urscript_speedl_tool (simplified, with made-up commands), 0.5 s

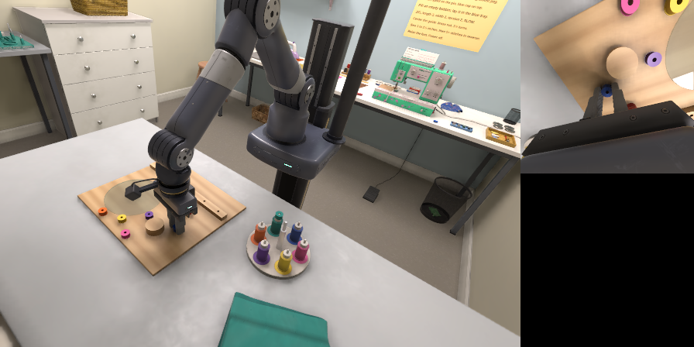R -137 524 463, 0 100 1, -72 0 69, 19. Base. Camera 546, 8 58 81, 99 -14 0

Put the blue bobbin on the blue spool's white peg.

speedl(in_tool([-0.003, -0.004, -0.046, 0.00, 0.00, -0.02]), a=5)
rq_move(224)
set_base([0.000, 0.000, 0.000])
